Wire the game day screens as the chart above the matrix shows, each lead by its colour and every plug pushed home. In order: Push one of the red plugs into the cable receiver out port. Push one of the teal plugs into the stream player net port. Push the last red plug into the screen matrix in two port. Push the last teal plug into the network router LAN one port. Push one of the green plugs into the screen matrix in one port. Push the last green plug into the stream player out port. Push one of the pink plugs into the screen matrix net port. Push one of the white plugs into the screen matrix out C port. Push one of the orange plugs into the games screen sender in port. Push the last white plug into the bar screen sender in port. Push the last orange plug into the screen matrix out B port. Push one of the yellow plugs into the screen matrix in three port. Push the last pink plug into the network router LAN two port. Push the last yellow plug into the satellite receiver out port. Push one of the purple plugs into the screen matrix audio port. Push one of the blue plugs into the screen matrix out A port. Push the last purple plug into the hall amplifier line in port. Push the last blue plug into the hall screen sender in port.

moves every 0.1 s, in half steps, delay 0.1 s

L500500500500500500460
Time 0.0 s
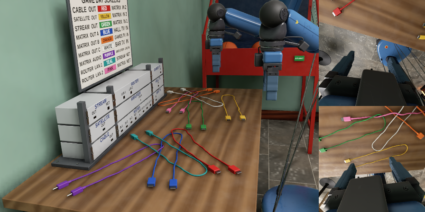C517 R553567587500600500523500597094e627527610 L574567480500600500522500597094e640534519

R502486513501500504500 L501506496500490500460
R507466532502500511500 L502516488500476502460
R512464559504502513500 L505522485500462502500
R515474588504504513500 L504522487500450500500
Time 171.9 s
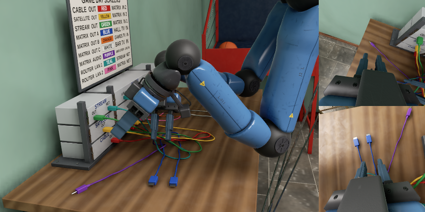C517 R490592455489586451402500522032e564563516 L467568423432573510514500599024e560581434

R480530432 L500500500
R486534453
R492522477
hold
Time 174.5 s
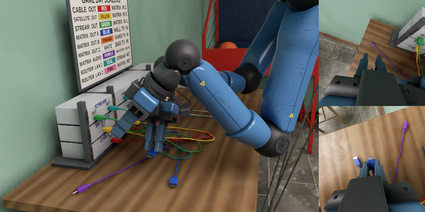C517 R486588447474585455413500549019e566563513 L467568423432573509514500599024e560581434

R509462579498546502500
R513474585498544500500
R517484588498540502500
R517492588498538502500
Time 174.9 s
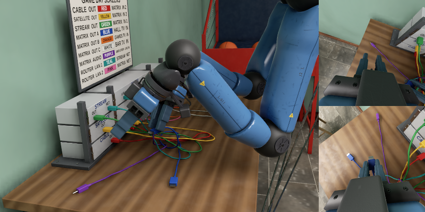C517 R489581465460584463433500574019e574571520 L466568423432573510514500599024e560581434

R517498590500536500500
R519502590500534500500
R519504590500534502500
R519506590502532500500
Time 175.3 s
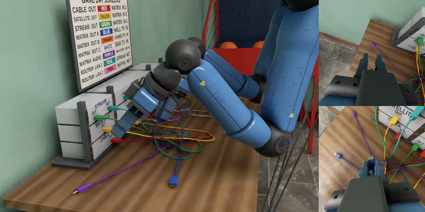C517 R493581485450583474455501589019e582577528 L466568423432573509514500599024e560581434

R519508590502532498500
R517508590500530500500
R517508590500530500500
R517508588502528498500
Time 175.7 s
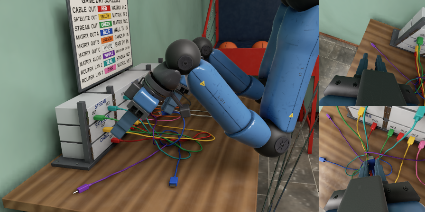C517 R497583505446583486477501597019e590580534 L467568423432573509514500599024e560581434

R517508588502528498500
R515510590500528498500
R515512590500528498500
R511512589502526498500
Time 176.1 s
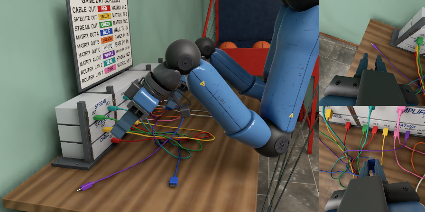C517 R500585524446584498498501600019e596582539 L467568423432573509514500599024e560581434

R505514589502526496500
R499516588500526496500
R491520586500524496500
R479524583500522498500
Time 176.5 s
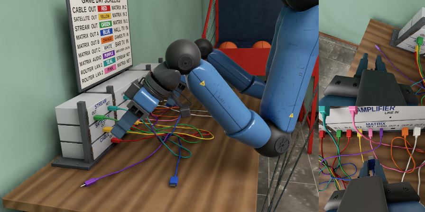C517 R500589544449585508517501599019e597582542 L467568423432573509514500599024e560581434

R469528578500520498500
R458532571500516498500
R451536560500512498500
R452536542502508500500
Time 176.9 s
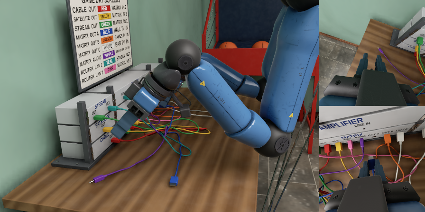C517 R491596559452587514529501596019e591581545 L467568423432573509514500599024e560581434

R456530526
R463522515
R473518508500500502500
R486508503
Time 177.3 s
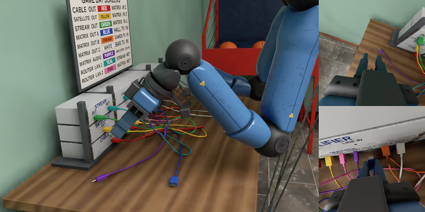C517 R483602564451586515531500595019e586579546 L467568423432573509514500599024e560581434

hold
hold
hold
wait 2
R492500505502500500500
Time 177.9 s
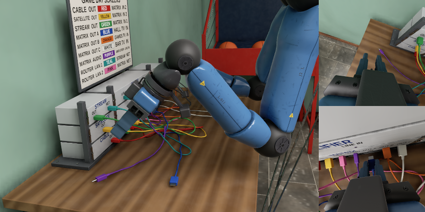C517 R482602564451586515531501595019e586579546 L467568423432573509514500599024e560581434

R485500509
R485500509
R488498505
R490500503
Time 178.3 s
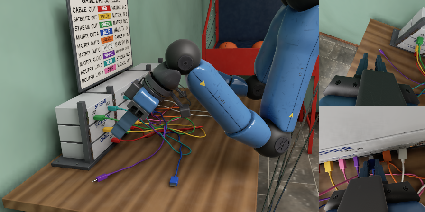C517 R480602565451586516531500595019e583578546 L466568423432573509514500599024e560581434

R490500503
R490498505
R490500505
R488500505
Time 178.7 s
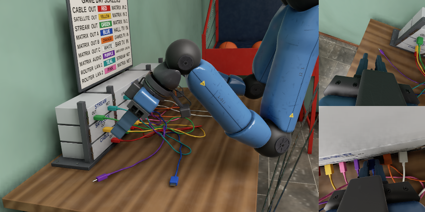C517 R478602565452586516531500595019e581577547 L467568423432573509514500599024e560581434

R485500507
R483500507
R481500506
R481500506
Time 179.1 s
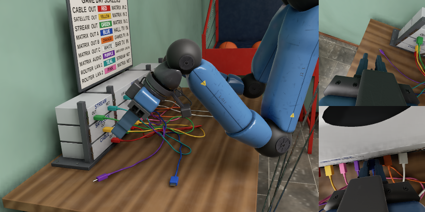C517 R477602566452586516531500595019e579577547 L467568423432573509514500599024e560581434

R490500505
R500500502
R508500499
R510500497
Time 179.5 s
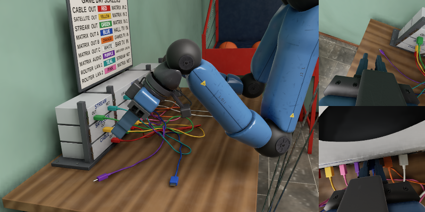C517 R476602566451586516531500595019e581577547 L467568423432573509514500599024e560581434

hold
hold
R508498499500498498513
hold
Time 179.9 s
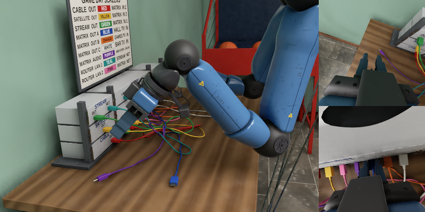C517 R477602566450585516531500595019e581577547 L466568423432573509514500599024e560581434

hold
hold
R504498498 L500502502
R510494495 L492518519500492498500
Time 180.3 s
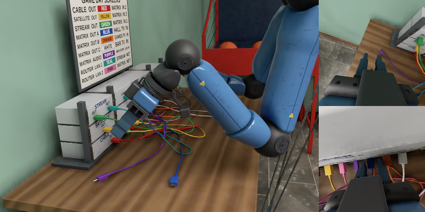C517 R478602566451586516531500595032e582578547 L467568423432573509514500599024e561581434

R521484492 L483534537500482494500
R533472489 L478540550501470492500
R547464490 L475536558499458488500
R566454500500502500500 L475530558501452488500
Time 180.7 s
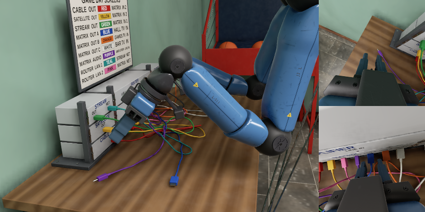C517 R484597564451586516530500595032e586579546 L463575432436577498497500600024e560581439

R579448519502504502500 L475530554503452488500
R576452552501506506500 L480540547503452488500
R567460582501508508500 L485548539505452488500
R562466598503510508500 L485556533507456489500
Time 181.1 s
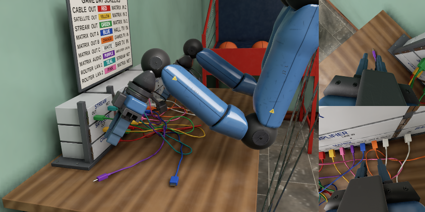C517 R500587571448584518534500594032e596582547 L457584443448582477460500592024e553579446

R560466599505510510500 L486562525507462491500
R562466600505510510500 L487560513504472494500
R562466600505510510500 L490552503502484496500
R562466600505510510500 L496530500502494498500
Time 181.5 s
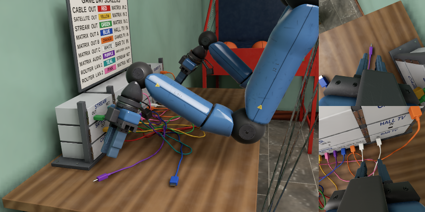C517 R513579593444579524540500592032e602583550 L454597448460586468438500579024e549578448

R562466600505510508500
R560468595503510506500
R555470589503508506500 L500498500500500500500
R546474576
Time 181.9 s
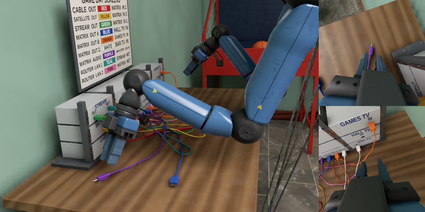C517 R526572614440574530546501589032e603582555 L454599448461587468437500578024e549578448

R537480559
R521488532502502500500
hold
R500498500
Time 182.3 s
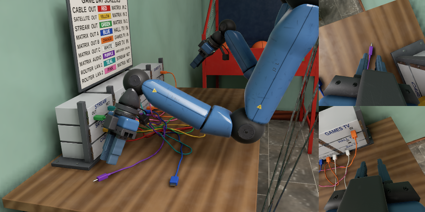C517 R533569624440573532547501588032e602581559 L454599448461587468437500578024e549578448

hold
R500500500 L498502498
L493516489500496500500
L488530479500492500500
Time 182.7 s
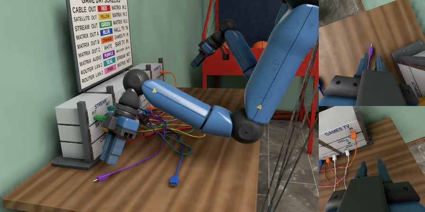C517 R533569624440573532548500588032e602581559 L454600447461587468437500577024e549578448

L486532479
L487526485
L491520491
L494512496500500500476
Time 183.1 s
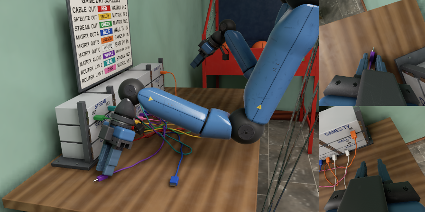C517 R533569624440573532548500588032e602581559 L451606443463587467434500575024e548577447

L498506498
hold
hold
hold
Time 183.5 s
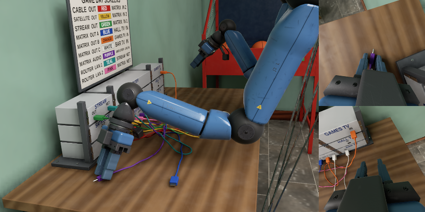C517 R533569624440573532548500588032e602581559 L450608443463587467434500575024e548577447

hold
hold
hold
L508480499500506500500
L516458495500514502500
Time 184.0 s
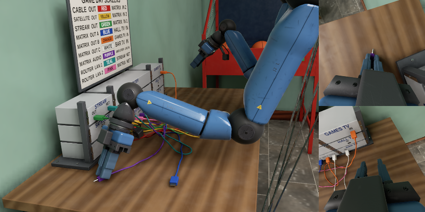C517 R533569624440573532548500588032e602581559 L450607443462587467435500576011e548578447

L535440495500522502500
L552432498498528502500
L566434504498532502500
L573442510498532504500
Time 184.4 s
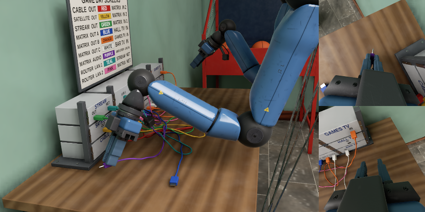C517 R533569624440573532548500588032e602581559 L459594442455586474450500586011e557581445

L574452524498532504500
L573460540498534504500
L570470556498532504500
L562480569498530504500
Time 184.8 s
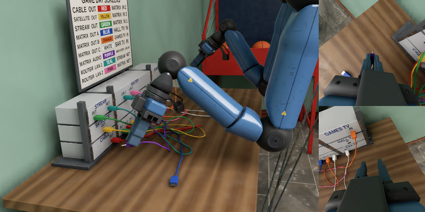C517 R533569624440573532548500588032e602581559 L474584447448584484470500595011e567583443

L556488577500530504500
L549492582500528502500
L543496588500526502500
L539498590502524502500
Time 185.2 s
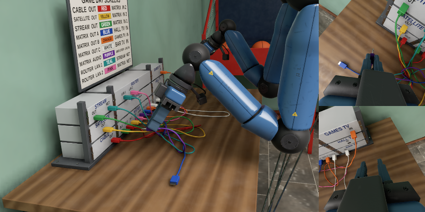C517 R533569624440573532548500588032e602581559 L487581466443582496494501600011e577584442

L537500591502520500500
L532500593500518500500
L528500595500518498500
L526502595502518498500
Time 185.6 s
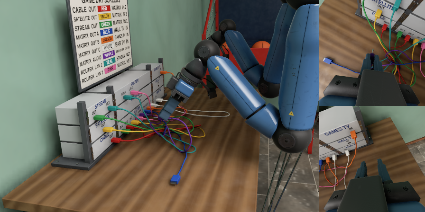C517 R533569624440573532548500588032e602581559 L495580486442581504509501600011e576584445

L524504594502516498500
L522502596500514498500
L520502596500514498500
L518504596500512496500
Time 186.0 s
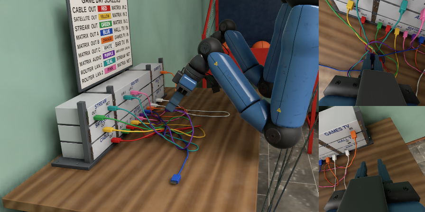C517 R533569624440573532548500588032e602581559 L500581506444582511520501598011e571582452

L514506596500512496500
L508506597500510496500
L500508596500510496500
L492510594500508496500
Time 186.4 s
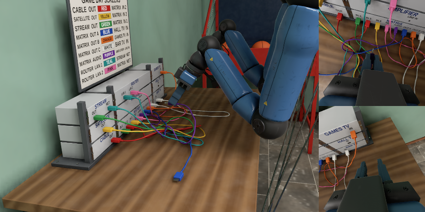C517 R533569624440573532548500588032e602581559 L502582528447583515528501596011e566579465

L482514591500504496500
L471516588501502494500
L455518581499502494500
L444518572
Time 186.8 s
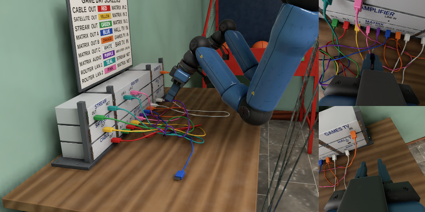C517 R533569624440573532548500588032e602581559 L497586548451586515531501595011e559572479

L444512551500500498500
L445508532
L452506516
L465504509
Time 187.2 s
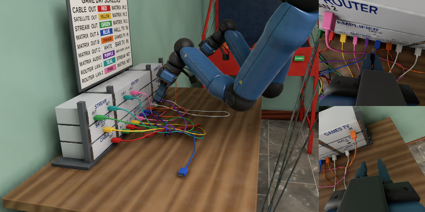C517 R533569624440573532548500588032e602581559 L485589558452587515531501595011e552566486

L480500504
hold
hold
hold
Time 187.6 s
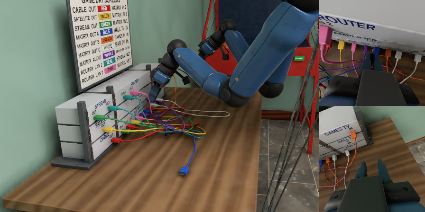C517 R533569624440573532548500588032e602581559 L482589559452586515531501595011e551565487

L492496501502500500500
L482496502502500498500
L482496502
L486498503
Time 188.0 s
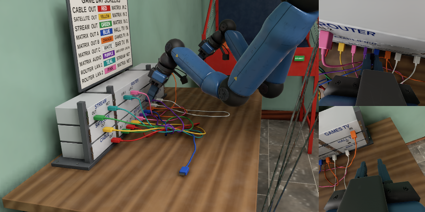C517 R533569624440573532548500588032e602581559 L479588559453587516531500595011e549564487

L490500503
L492500503
L492498503
L490498503
